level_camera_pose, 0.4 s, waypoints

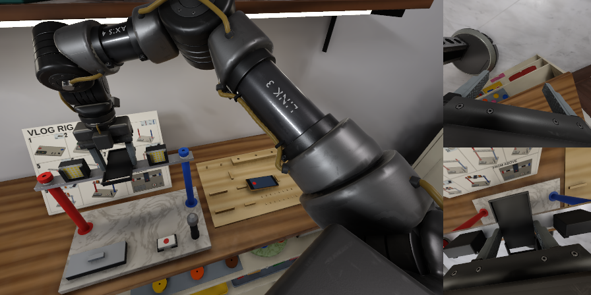R -271 358 390, 0 100 -1, 96 0 29, 65. L -511 383 -103, 0 100 0, -91 0 42, 110. Base. Head -38 38. Camera 619, 0 62 78, 100 0 0
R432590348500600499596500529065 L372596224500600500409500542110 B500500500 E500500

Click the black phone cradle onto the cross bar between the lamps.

R432592348500600499596500529055
